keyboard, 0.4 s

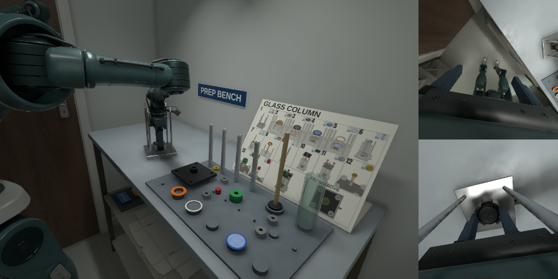R -212 359 894, 0 100 0, 38 0 -92, 46. L -614 73 873, 0 100 0, 97 0 -25, 110. Base. Camera 412, 1 36 93, 100 -3 0

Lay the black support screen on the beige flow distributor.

R> a1 f2 s1 x10
